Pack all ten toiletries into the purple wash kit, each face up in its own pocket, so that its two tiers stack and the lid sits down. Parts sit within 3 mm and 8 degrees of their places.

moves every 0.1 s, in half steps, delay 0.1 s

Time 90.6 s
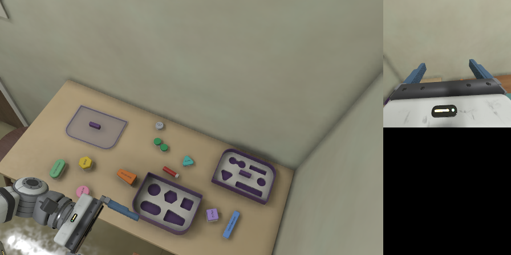C558 R483686287592507461461503408110e373631256

hold
B502500504
B506500515
B512500532
B519501550
R500500504 B524501567
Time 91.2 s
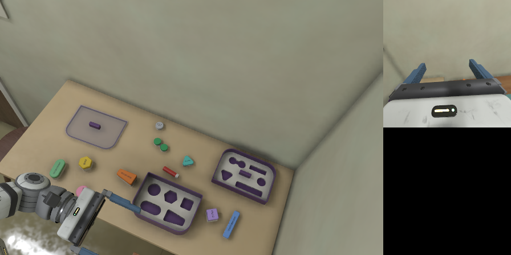C558 R485686295594507466465503406110e377631260

B529502583
R499500503 B532503596
R498500501 B534504606
B533504609
B531505606
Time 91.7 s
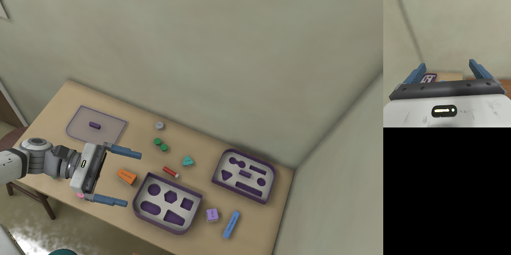C558 R484686329599507485485503401110e385631270

B530508597
B526509580
B516504558
B512508536
R499500503 B506511510
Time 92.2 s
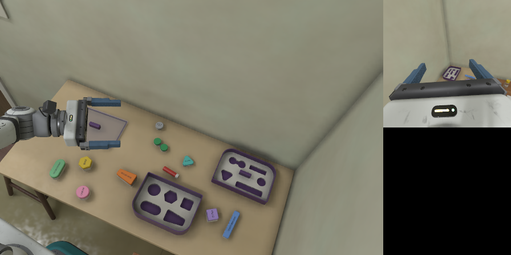C558 R472686363599507512512504401110e392631283

R501504506
hold
hold
hold
R503500501
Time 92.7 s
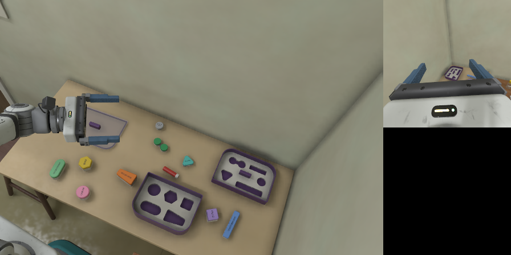C558 R471686366599507513513503401110e392631284

hold
hold
hold
hold
hold
R494508501500500500479 B500500500
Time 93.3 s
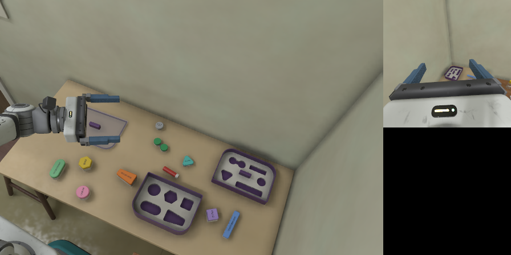C558 R471686366599507513513503401110e392631284

R485520502
R468540504498502505500
R454558503499504510500
R443574505497508520500
R437586506496512530500
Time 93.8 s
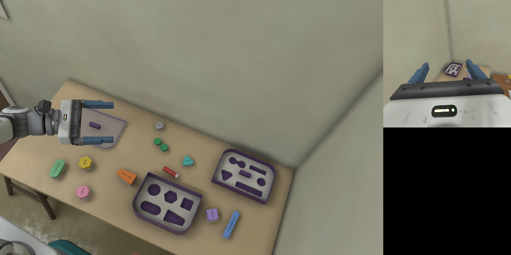C558 R465694366599510512511503401090e393631288

R432590506496514534500
R431592504497516536500
R431592504498516538500
R430592505498514538500
R429590504501514538500
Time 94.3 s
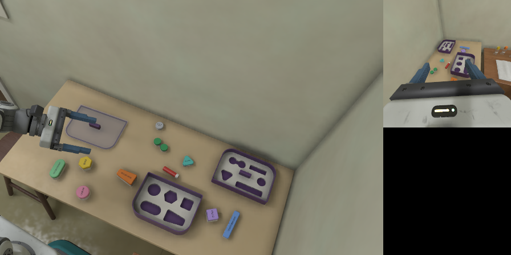C558 R446719368591541498497502400089e392632302

R430590505501514538500
R430590505503514537500
R428590506503514537500
R426588507506516538500
R426586507506514538500
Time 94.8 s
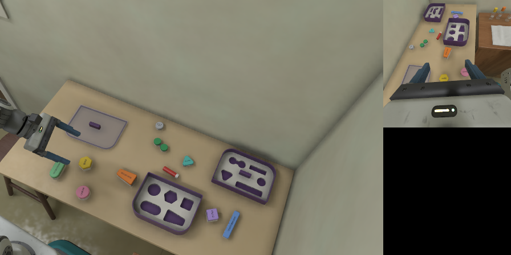C558 R429740369575566490486501401089e390635312

R426588507507514537500
R426586507508514535500
R430576510507510528500
R440564508505506520500
R457546506504504511500
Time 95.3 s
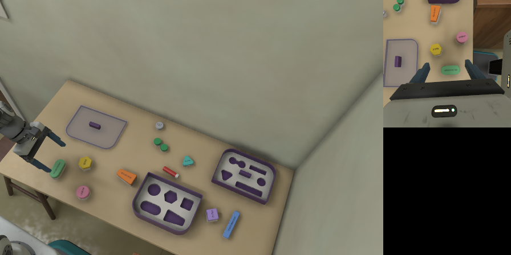C558 R410762371551585486474500404089e387639323

R474528503
R488512502
hold
R500500500
hold
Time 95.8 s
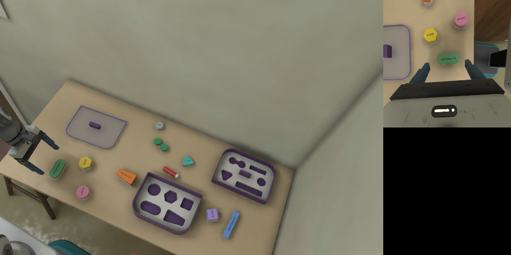C558 R404769372547587487472500404089e385641328

hold
R502506499
R503516498498500501500
R509530495
R514542492499500503500
R517540490
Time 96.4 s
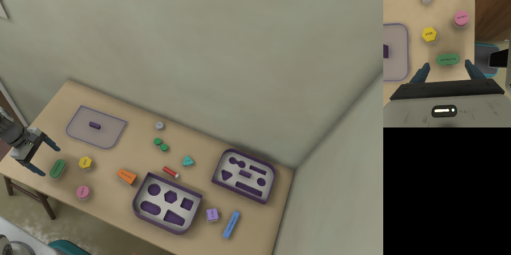C558 R405773371546588486472500404089e385643333

R518532492
R516520496
R511512496502500499460
R506508499502500499460
R502506499500500500460
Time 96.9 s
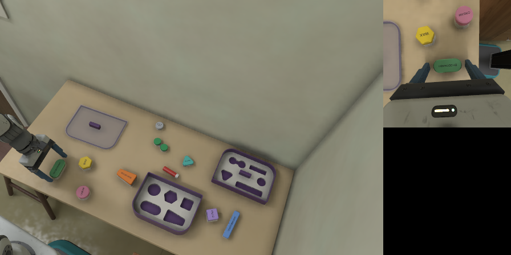C558 R409780370545588486472500404089e386645336

R500502500500500500460
R500500500500500500460
R500500500500498500490
R500500500500500500490
R500500500500500500490
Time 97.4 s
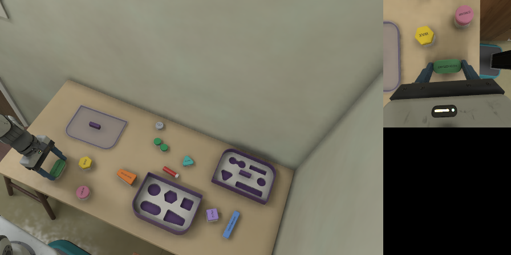C558 R409780369545588487472500404071e387646337

hold
hold
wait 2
R500488500
R500474500
R505450502508496502500
